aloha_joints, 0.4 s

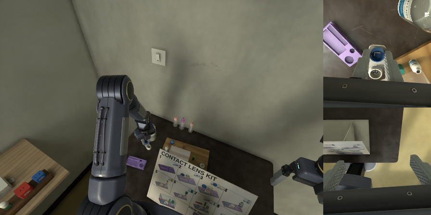R joints -26 -4 -23 112 -22 73 9, 337 -277 1120, 0 0 -100, 0 -100 0, 110. L joints 6 48 -18 98 -11 29 46, 463 323 828, 0 0 -100, 81 -58 0, 24. Torso joints 571. Base. Camera 48 34 1589, 66 29 -69, 40 -91 0
[0.099, 0.843, -0.321, 1.717, -0.195, 0.508, 0.811, 0.21, -0.448, -0.061, -0.409, 1.963, -0.392, 1.273, 0.164, 1.00, 0.571, 0.000, 0.000, 0.000]

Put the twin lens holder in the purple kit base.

[0.203, 0.782, -0.429, 1.916, -0.052, 0.322, 0.997, 0.13, -0.448, -0.060, -0.409, 1.962, -0.392, 1.273, 0.164, 1.00, 0.571, 0.000, 0.000, 0.000]
